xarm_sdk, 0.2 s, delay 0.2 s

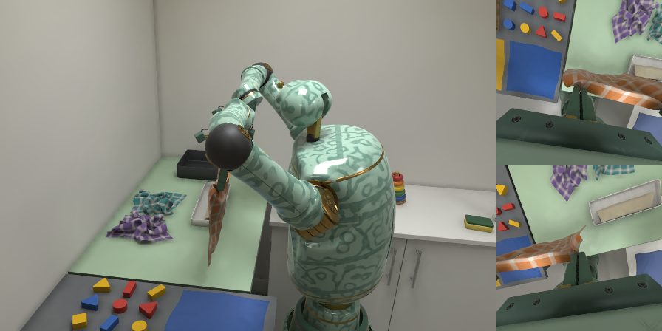R 357 -81 305, 19 -1 -98, 0 -100 1, 2. L 357 99 304, 20 0 -98, 1 -100 1, 2. Base. Camera 128 1188 857, 13 -91 -40, -99 -15 3
right.set_servo_cartesian([357.0, -81.2, 305.1, 179.4, -11.1, 0.2])
right.set_gripper_position(14)
left.set_servo_cartesian([356.6, 99.1, 304.4, 179.7, -11.5, 0.5])
left.set_gripper_position(15)
base.move(0.0, 0.0, 0.0)

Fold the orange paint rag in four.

right.set_servo_cartesian([356.5, -81.0, 305.6, 179.3, -11.5, 0.2])
right.set_gripper_position(0)
left.set_servo_cartesian([356.6, 99.1, 304.3, 179.7, -11.5, 0.4])
left.set_gripper_position(0)
base.move(0.2, 0.0, 0.0)
